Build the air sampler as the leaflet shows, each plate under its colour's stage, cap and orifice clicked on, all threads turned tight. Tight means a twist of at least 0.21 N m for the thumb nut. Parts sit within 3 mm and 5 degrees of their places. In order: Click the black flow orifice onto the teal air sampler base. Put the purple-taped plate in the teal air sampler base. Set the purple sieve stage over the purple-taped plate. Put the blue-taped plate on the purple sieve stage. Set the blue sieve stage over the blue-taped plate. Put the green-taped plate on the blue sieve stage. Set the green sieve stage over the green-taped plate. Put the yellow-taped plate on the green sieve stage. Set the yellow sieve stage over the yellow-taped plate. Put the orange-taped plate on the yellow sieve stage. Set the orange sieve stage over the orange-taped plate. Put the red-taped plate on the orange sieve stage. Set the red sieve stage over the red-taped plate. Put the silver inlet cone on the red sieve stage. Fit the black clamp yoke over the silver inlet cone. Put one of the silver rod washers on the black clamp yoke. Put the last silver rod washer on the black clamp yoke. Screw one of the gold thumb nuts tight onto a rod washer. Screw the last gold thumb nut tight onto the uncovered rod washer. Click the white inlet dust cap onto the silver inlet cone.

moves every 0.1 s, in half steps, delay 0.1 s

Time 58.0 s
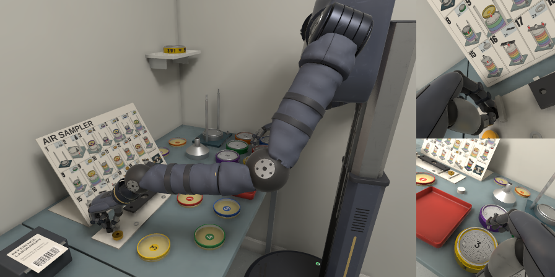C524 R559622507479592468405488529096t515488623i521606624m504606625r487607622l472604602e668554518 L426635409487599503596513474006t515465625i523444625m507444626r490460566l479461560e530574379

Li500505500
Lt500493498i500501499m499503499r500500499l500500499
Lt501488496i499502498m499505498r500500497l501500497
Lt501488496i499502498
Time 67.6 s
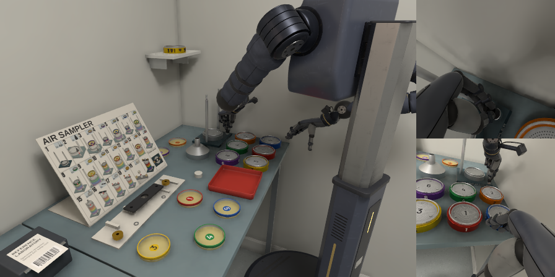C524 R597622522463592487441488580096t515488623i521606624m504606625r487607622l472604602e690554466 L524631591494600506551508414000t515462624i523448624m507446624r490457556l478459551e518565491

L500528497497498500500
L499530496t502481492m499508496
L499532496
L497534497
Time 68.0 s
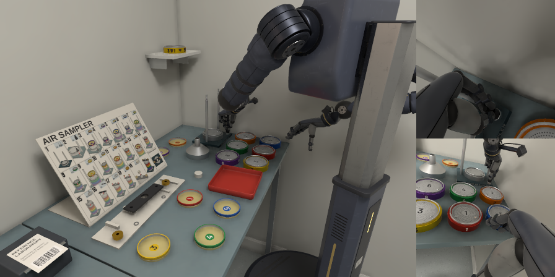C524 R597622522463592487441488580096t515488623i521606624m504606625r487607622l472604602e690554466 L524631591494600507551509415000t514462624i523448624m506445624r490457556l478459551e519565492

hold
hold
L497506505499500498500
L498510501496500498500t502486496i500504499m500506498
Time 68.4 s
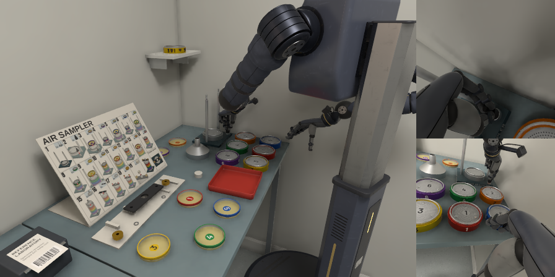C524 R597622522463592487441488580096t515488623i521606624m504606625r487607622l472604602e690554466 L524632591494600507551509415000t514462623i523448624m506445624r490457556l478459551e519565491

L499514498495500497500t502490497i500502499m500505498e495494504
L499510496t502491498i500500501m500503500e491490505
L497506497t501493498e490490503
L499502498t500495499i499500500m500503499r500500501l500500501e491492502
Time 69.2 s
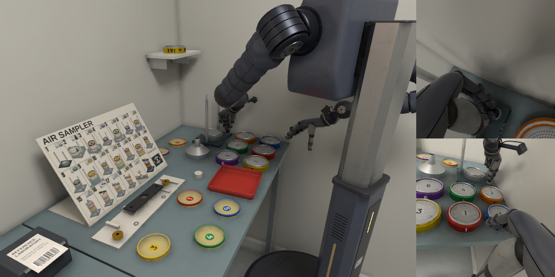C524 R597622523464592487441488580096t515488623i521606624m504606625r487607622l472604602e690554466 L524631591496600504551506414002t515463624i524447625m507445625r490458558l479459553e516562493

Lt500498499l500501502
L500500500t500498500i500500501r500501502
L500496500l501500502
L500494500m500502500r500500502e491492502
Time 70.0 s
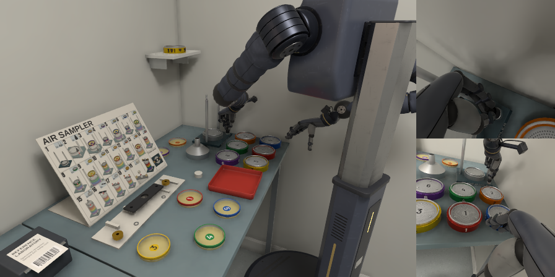C524 R597622523464592487441488580096t515488623i521606624m504606625r487607622l472604602e690554466 L524630590496600504551506414005t515464624i523445625m507444626r490459563l479460557e514561493

Lm500501499
Lt500499500i500501500
Lt500501500i500499500m500499500
Lt500502500i500498500m500498500
Lt500504500i500496500m500496500
Lt500505500i500495500m500495500
Lt500507500i500492500m500492500r500500502l500500501
Lt500505500l500500502
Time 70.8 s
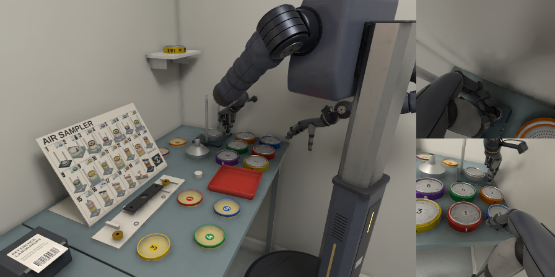C524 R597622523464592487441488580096t515488623i521606624m504606625r487607622l472604602e690554466 L524630590496600504551506414016t515469624i523439625m507438626r490459563l479460557e514561493

hold
Lm499499499r500501501
Lr500501501l500501501
hold
Lr500500501
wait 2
L502476499e483488501
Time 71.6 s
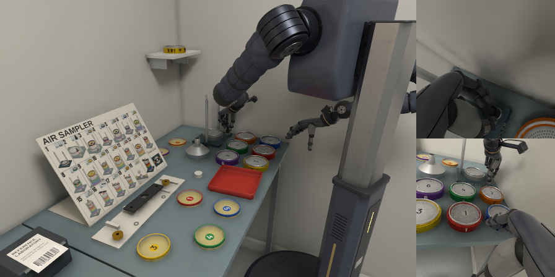C524 R597622523464592487441488580096t515488623i521606624m504606625r487607622l472604602e690554466 L524630590496600504551506414023t515472624i523435625m506434625r490460566l479461559e514561493

L508450494t500504500i500495500m500496500e470482498
L528436477t500513500i500486500m500487500e466490486
L546438452t500521500i500479500m500480500e467502475
L541450426500498500500t500525500i500475500m500475500e462512459
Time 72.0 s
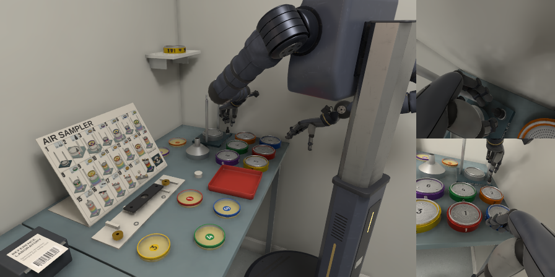C524 R597622523464592487441488580096t515488623i521606624m504606625r487607622l472604602e690554466 L528620587496600505551506414039t515480624i523426625m506426625r490460566l479461559e507559490

L522466406499496498500t500526499i500475500m500474500e455516444
L490480398499490498500t500519499m500481500e451516432
L461486398499486498500i500492499e447510424
L448488400497486497500m500497500e446504420
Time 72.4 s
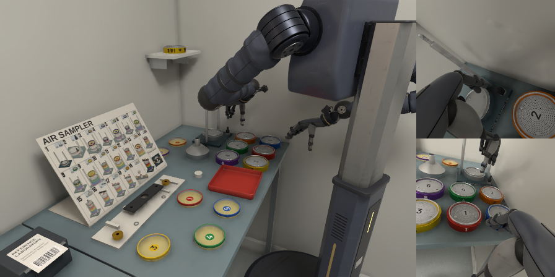C524 R597622523463592487441488580096t515488623i521606624m504606625r487607622l472604602e690554466 L530613567496600505556506417096t515510624i524397625m506396625r490460566l479461559e497562476

L444488401496486498500e446498417
L439490405497486500500e450492415
L433492413499486498500e454486414
L415496432499486498500e457478421
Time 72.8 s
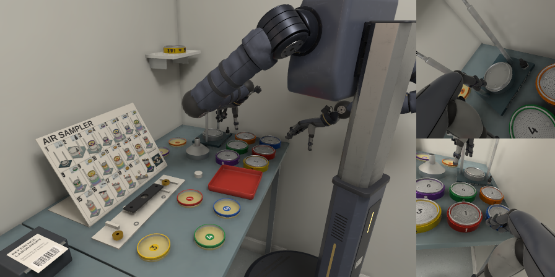C524 R597622523463592487441488580096t515488623i521606624m504606625r487607622l472604602e690554466 L517610546497600503564505423096t515511623i524396625m506395625r490460566l479461559e485561458

L400500455499486498500e462472433
L390504475497486497500e467470449
L388506488497486497500e473470463
L387504493499486498500e477472472
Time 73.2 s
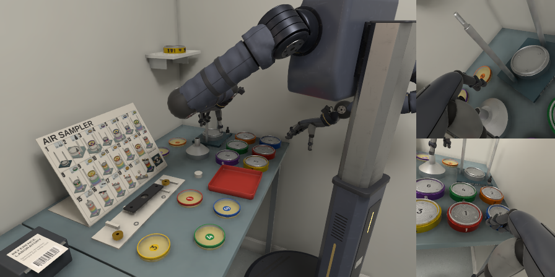C524 R597622522464592487441488580096t515488623i521606624m504606625r487607622l472604602e690554466 L496610538498600502572502430096t515511623i524396625m506395625r490460566l479461559e478554446

L388504495500486500500e482474478
L388508495500484500500
L388514495499484498500
L392526500499486498500
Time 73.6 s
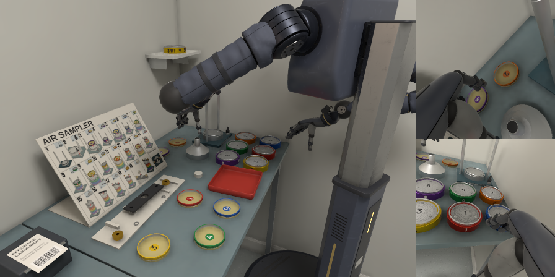C524 R597622522464592487441488580096t515488623i521606624m504606625r487607622l472604602e690554466 L471612537499600501579501439096t515511623i524396625m506395625r490460566l479461559e475550442

L397538503500488500500
L405550507500490500500
L415554509500490500500
L435546509498490501500
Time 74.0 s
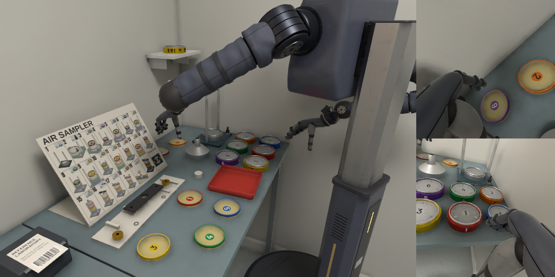C524 R597622523464592487441488580096t515488623i521606624m504606625r487607622l472604602e690554466 L449621538500600500584500446096t515511623i524396625m506395625r490460566l479461559e476551447

L458534505
L480518503501496502500e503500516
hold
hold
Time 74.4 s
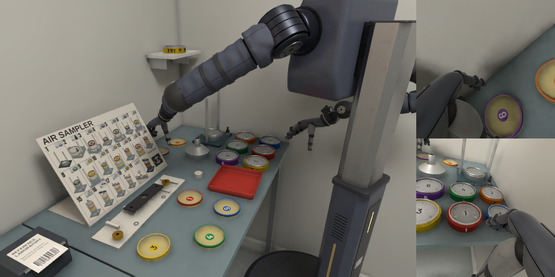C524 R597622523464592487441488580096t515488623i521606624m504606625r487607622l472604602e690554466 L441627539500600500587500450096t515511623i524396625m506395625r490460566l479461559e477552451

hold
L500520500
L500540500
L503544500498502501500
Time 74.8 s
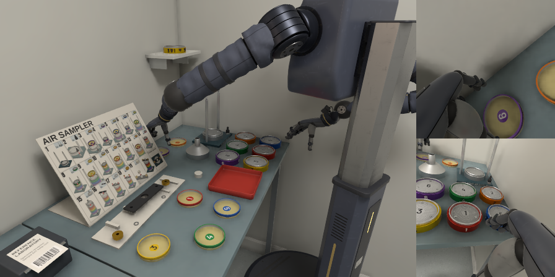C524 R597622523464592487441488580096t515488623i521606624m504606625r487607622l472604602e690554466 L441630539500600500587500450096t515511623i524396625m506395625r490460566l479461559e479553452

L503540500
L502536499
L502528499
L500514500
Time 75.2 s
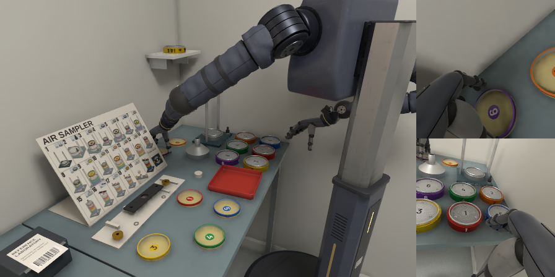C524 R597622523464592487441488580096t515488623i521606624m504606625r487607622l472604602e690554466 L441638539500600499586500449096t515511623i524396625m506395625r490460566l479461559e481557455

L500506500
hold
Lt500492501i500504501m500504500
Li500505501m500505500
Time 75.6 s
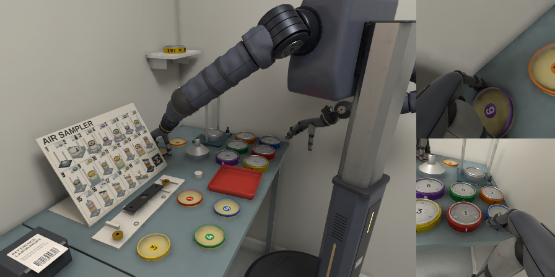C524 R597622523464592487441488580096t515488623i521606624m504606625r487607622l472604602e690554466 L441639539499600500586500449096t515511623i524396625m506395625r490460566l479461559e482557455

Lt500493501i500504500
Lt500495500i500503500m500505500
Lt500496500i500503500m500505500
Lt500499500i500504500m500505500
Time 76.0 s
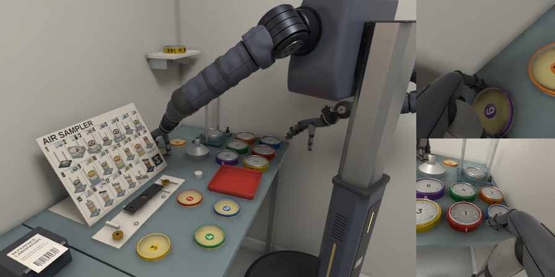C524 R597622523464592487441488580096t515488623i521606624m504606625r487607622l472604602e690554466 L441639539499600500586500449085t515502624i524402626m506401625r490460566l479461559e482557455

Lt500498500i501500500m500501500
Lt500492501i500501500m500502500r500500499l500500499
Lt500485501i500503501m500504500r500500497l501500497
Lt500485501i499506501m500506500
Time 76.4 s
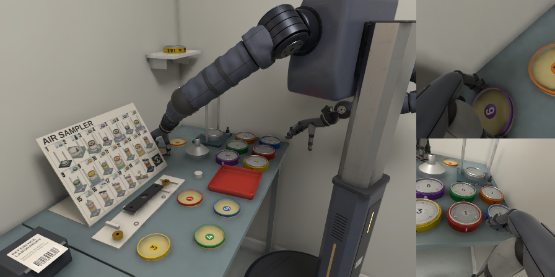C524 R597622523464592487441488580096t515488623i521606624m504606625r487607622l472604602e690554466 L441639539499600500586500449083t515501624i524402625m506402625r490460565l479461559e482557455

Li499507501m500508500r500500497l501499497
Li499508501r500500497l501500497
Lr500500497l500500498
Li499507501r500500497l500500498
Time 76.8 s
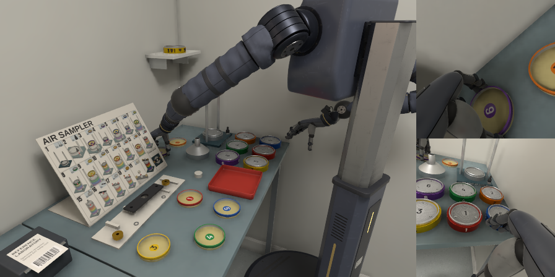C524 R597622523464592487441488580096t515488623i521606624m504606625r487607622l472604602e690554466 L441639539499600500586500449082t515500625i524403626m506403625r490460561l479461555e482557455

hold
L500494500t501486501r500499497l500499498
L501476502
L503452503
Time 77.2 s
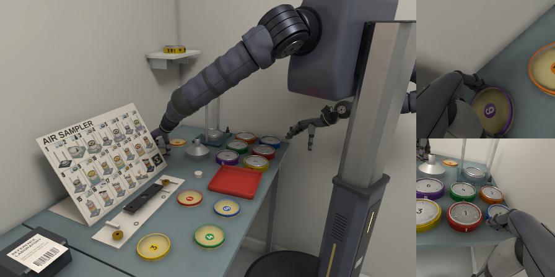C524 R597622523464592487441488580096t515488623i521606624m504606625r487607622l472604602e690554466 L441639539499600500586500449082t515500625i524403626m506403625r491459558l479460553e481556454

L513428510r499499499l500499499
L528412519e476468489
L544408529499498498500e480468501
L553412537499496498500t500486500m501507500r500499499l500499499e488476514
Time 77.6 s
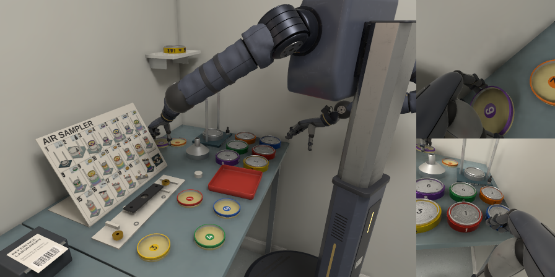C524 R597622522464592487441488580096t515488623i521606624m504606625r487607622l472604602e690554466 L446622542499600500586501450082t515500625i524403626m506403625r490459557l478459552e477550452

L558416541
L558418541500498500500
L558416541500498500500
L558416541
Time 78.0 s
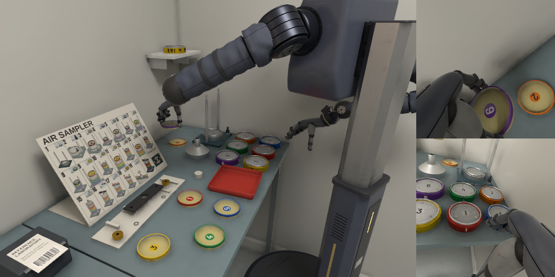C524 R597622523464592487441488580096t515488623i521606624m504606625r487607622l472604602e690554466 L458604550499600500588501452082t515500624i524403626m506403625r490458556l478458551e476547458

L558418541499498498500e502476547
L558418541e503472552
L558416541500498500500
L558416541500496500500
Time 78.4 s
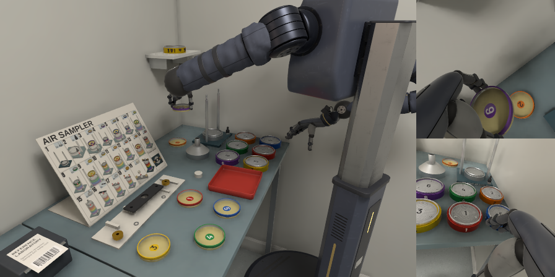C524 R597622523464592487441488580096t515488623i521606624m504606625r487607622l472604602e690554466 L471586558500600500588500453082t515500624i524403626m506403625r490458556l478458551e477542469

L561420541
L565428546
L575454552500498500500e535476572
L583482556500496500500
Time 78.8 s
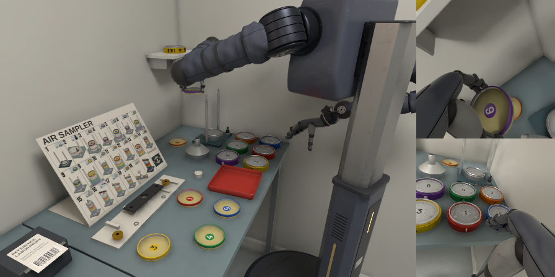C524 R597622523464592487441488580096t515488623i521606624m504606625r487607622l472604602e690554466 L485570568500600500589500455082t515500624i524403626m506403625r490458556l478458551e483536483

L585514558
L577540554500496500500
L552572536
L527594517e530536509
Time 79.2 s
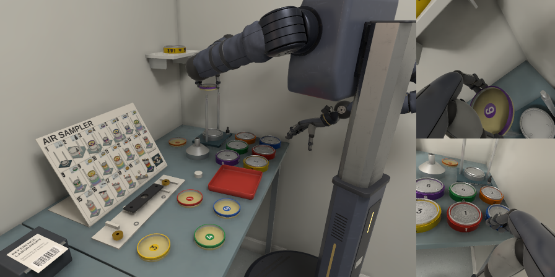C524 R597622523464592487441488580096t515488623i521606624m504606625r487607622l472604602e690554466 L502574580500600500590500457082t515500624i524403626m506403625r490458556l478458551e495540495

L508606504e522540495
L500608500e521542491
L499610498e522542490
L502608499e525540493
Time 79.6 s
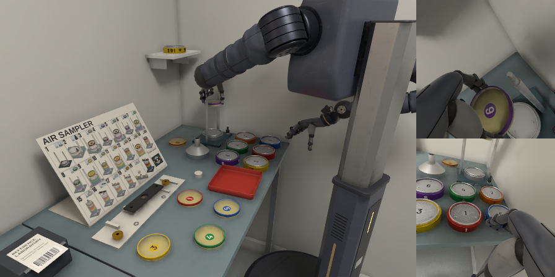C524 R597622522464592487441488580096t515488623i521606624m504606625r487607622l472604602e690554466 L504598581500600499590500457082t515500624i524403626m506403625r490458556l478458551e500548493

L503604500e530536496
L500598500e531532501
L499576498
L499552498
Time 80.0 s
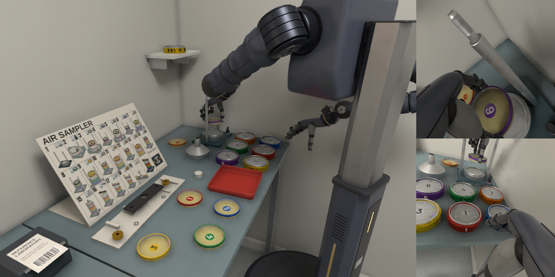C524 R597622523464592487441488580096t515488623i521606624m504606625r487607622l472604602e690554466 L504620581500600499590500457082t515500624i524403626m506403625r490458556l478458551e506555493

L500526500
hold
hold
hold
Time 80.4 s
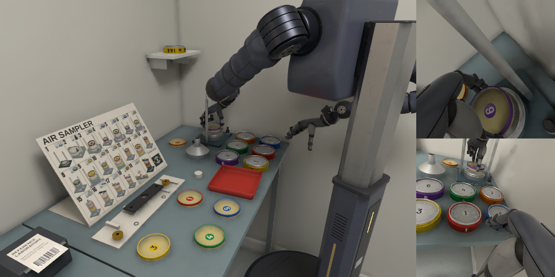C524 R597622523464592487441488580096t515488623i521606624m504606625r487607622l472604602e690554466 L504625581500600500590500457082t515500624i524403626m506403625r490458556l478458551e508556493

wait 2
L501508502t500488501i500505501m500506500r500499500
L500518503500500503500t500489501
L501518502t500490501i500504501m500505500
L501514502t500491501
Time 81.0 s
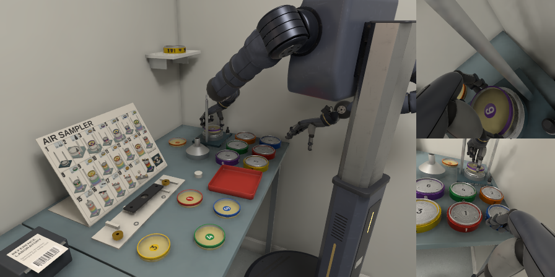C524 R597622523464592487441488580096t515488623i521606624m504606625r487607622l472604602e690554466 L504627581499600500590501457082t515500624i524403626m506403625r490457556l478458551e510557494

L500512500
L499510498t500493500i499503500m500503500
L500506500t500498500i500501500m500501500
L498502501t500501500i500499500m500499500
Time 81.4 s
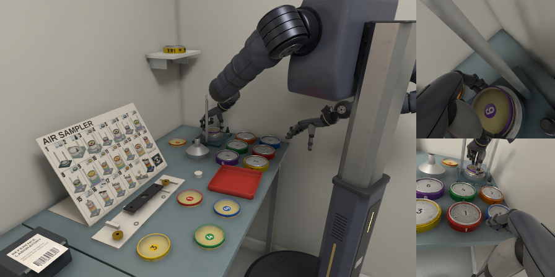C524 R597622523464592487441488580096t515488623i521606624m504606625r487607622l472604602e690554466 L504629581499600500590501457083t515501624i524403626m506403625r490457556l478458551e511557494

Lt500502500i500498500m500498500
Lt500503500i500497500m500497500
Lt500504500i500496500m500495500
Lt500509499i500495499m500493500r500502503l500502504
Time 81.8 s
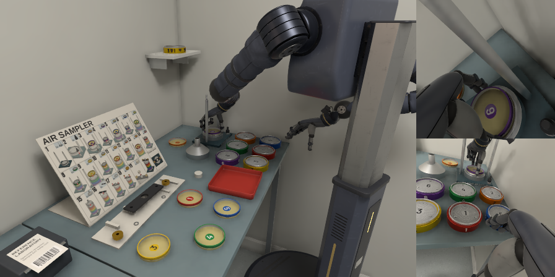C524 R597622523464592487441488580096t515488623i521606624m504606625r487607622l472604602e690554466 L504630581499600500590501457089t515504624i524399625m506400625r490457556l478458551e511557494

Li500496499r500503504l500501503
Lr500502506l501502506
Ll500500503
L500496500l500500503
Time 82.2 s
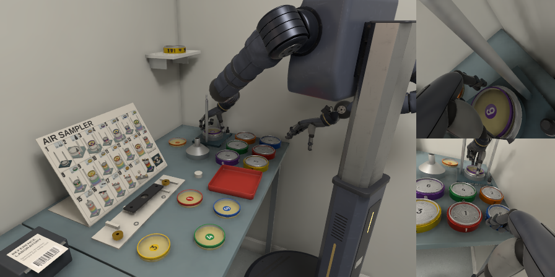C524 R597622523464592487441488580096t515488623i521606624m504606625r487607622l472604602e690554466 L504630581499600500590501457096t515512623i524395625m506394625r490460561l478460556e511557495

L500476500r500500502l500500502
L500448500i499500500r500500502
L499420498r500500502e463474496
L499400498r500500502l501500501e459466497
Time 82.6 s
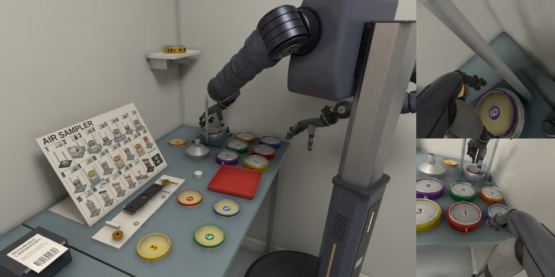C524 R597622523464592487441488580096t515488623i521606624m504606625r487607622l472604602e690554466 L504622581499600500590501457096t515512623i524394624m506394625r490460564l478460558e506555494

L500390500e462464500
L500388500l500501501e468462505
L500386500l500501501e472458507
L502388493e474458506
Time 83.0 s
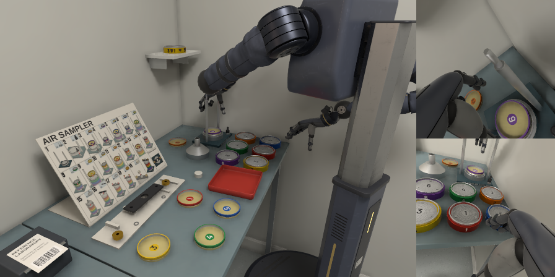C524 R597622523464592487441488580096t515488623i521606624m504606625r487607622l472604602e690554466 L504598581499600500590501457096t515512623i523394624m506394625r490460566l479461559e499546494

L510398474499508498500e464466490
L517408451499518498500
L521426427499526498500
L527448409497530497500
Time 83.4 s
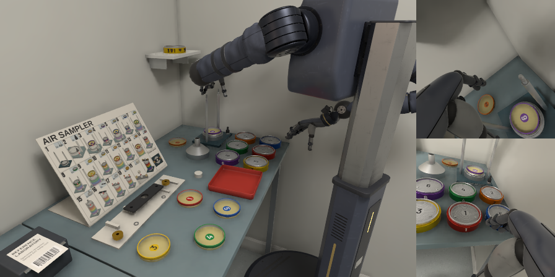C524 R597622523463592487441488580096t515488623i521606624m504606625r487607622l472604602e690554466 L507576574499600500586501449096t515512623i523394624m506394625r490460566l479461560e489541488

L531478401497532497500
L532504403496530498500e457510427
L529544415496526498500
L523578430497520497500
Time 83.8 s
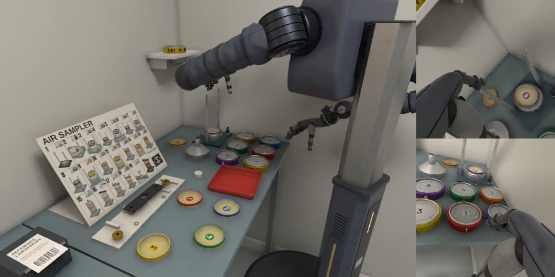C524 R597622522464592487441488580096t515488623i521606624m504606625r487607622l472604602e690554466 L513573553500600499573500432096t515512623i523394624m506394625r490460566l479461560e480544473

L520596438497518497500
L518596442499520498500
L519596444499522498500e495528433
L521596442499520498500e497524436
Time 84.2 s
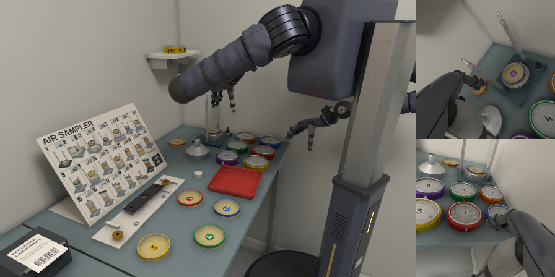C524 R597622523464592487441488580096t515488623i521606624m504606625r487607622l472604602e690554466 L517593540501600498562498421096t515512623i523394624m506394625r490460566l479461560e479552458

L521596442499518498500e503524436
L519596444499518498500e505522439
L517592445499518498500e506518444
L516586449499516498500e507516451
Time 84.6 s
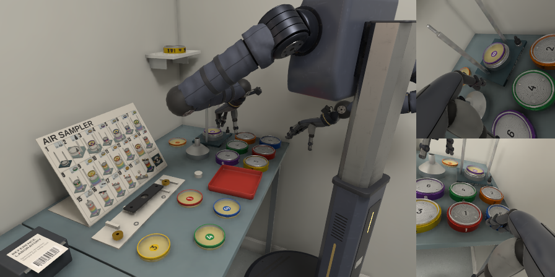C524 R597622523464592487441488580096t515488623i521606624m504606625r487607622l472604602e690554466 L521614527501600496550496413096t515512623i523394624m506394625r490460566l479461560e480557445

L513570459500512497500e507512464
L510548471500510497500
L503524485
L502508496
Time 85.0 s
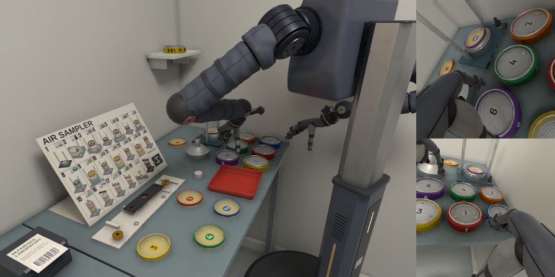C524 R597622523464592487441488580096t515488623i521606624m504606625r487607622l472604602e690554466 L523627519502600496542495409096t515512623i523394624m506394625r490460566l479461560e480558439

hold
hold
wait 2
Lt500501500i500498499
Lt500507497i500492496m500496498r500500504l500500501
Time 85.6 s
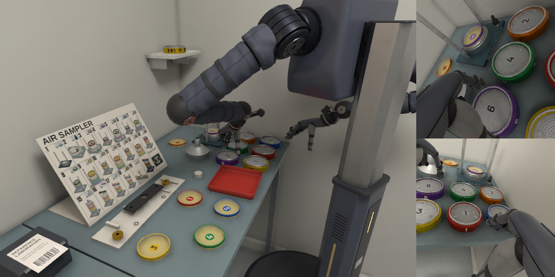C524 R597622523464592487441488580096t515488623i521606624m504606625r487607622l472604602e690554466 L523628519502600496542495409096t515512623i523394624m506394625r490460566l479461560e481559439

Lt500515492i499483490m499487493r498491529l501502513
Lt500519487i498479487m498485490r495457548l497480540
Lt501517486i498481485m498485488r494423537l492438539
Lt500510491i499487489m499487489r498422509l489416508
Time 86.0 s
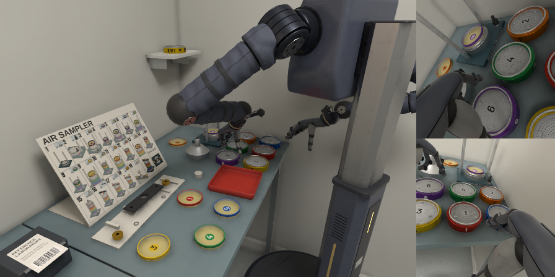C524 R597622523464592487441488580096t515488623i521606624m504606625r487607622l472604602e690554466 L523628519502600496542495409096t515532611i521376615m504378615r485420615l476441601e481559439

Li500492491r502451491l494438487
Li500498496r503480490l498471481
Lr502493495l500492491
L500510500t500496504i500507505m500505504r501503503l502501501
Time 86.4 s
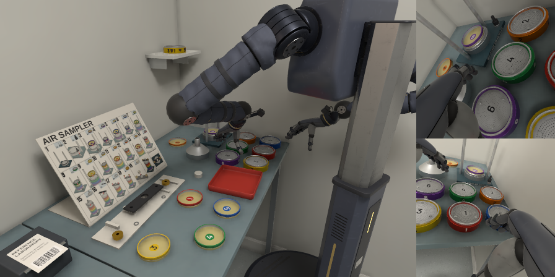C524 R597622523464592487441488580096t515488623i521606624m504606625r487607622l472604602e690554466 L523628519502600496542495409096t515536607i521370607m504370608r487370605l469377586e481559439

L500528500500500503500i500505504
L500540500t500496504i500504504m500505504
L500540500t500498501i499500500m500499500
L500536500t500490506i500505503m500502501
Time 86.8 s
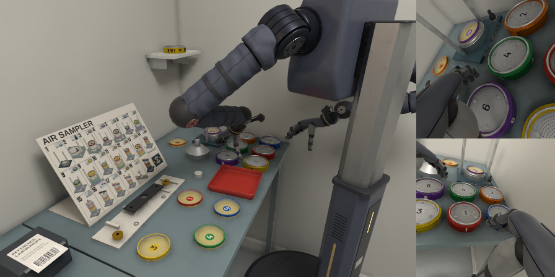C524 R597622523464592487441488580096t515488623i521606624m504606625r487607622l472604602e690554466 L523635519501600496542496409096t515532611i521375611m504375612r488375610l471380589e483561439

L500534500t500498501i500501500m499500500
L500524500t500491505i500506503m500504502
L500510500t500504498i500498500m500500501
Lt500497502i500501501m500501501
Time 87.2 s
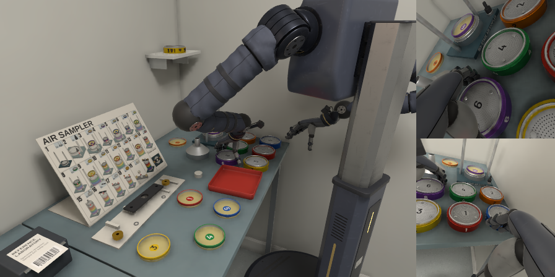C524 R597622523464592487441488580096t515488623i521606624m504606625r487607622l472604602e690554466 L523640519501600496542496409096t515525615i521379613m504377613r488375610l471380589e485563439

Lt500506497i500497499m500499500
L500500500t500498501i500504503m500505504r500505504l501505505
hold
Li500505504m500505504r499505504l501505505
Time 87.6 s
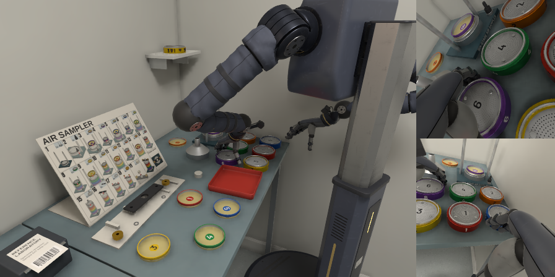C524 R597622523464592487441488580096t515488623i521606624m504606625r487607622l472604602e690554466 L523640519501600496542496409096t515526615i521380615m504379616r488379613l472384593e485563439

Lt500498501i500504503m500500499r499506504l500505504
Lt500499501i500505503m500499499r500506504l500505504
Lt500499502i500501501r500506503l500505504
Lt500497502i500499500r500505503l500505504
